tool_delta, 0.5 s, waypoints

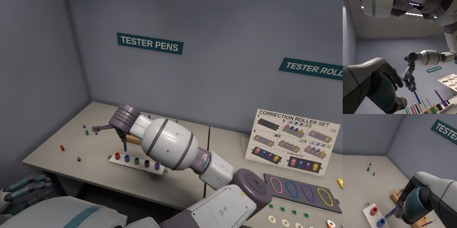R -172 565 552, -2 100 8, -21 -8 97, 0, tips 21 44 153, 25 71 155, 9 56 79. L -418 632 323, 74 26 62, -20 97 -17, 30, tips 22 -33 154, 30 -83 155, 6 -84 154. Base. Camera 1598, 5 60 80, 100 -8 0

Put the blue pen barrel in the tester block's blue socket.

R499499548503500505501t502507498i501495498m500499500 L500500500500500500501t500500500i500500500m500500500 B500500500
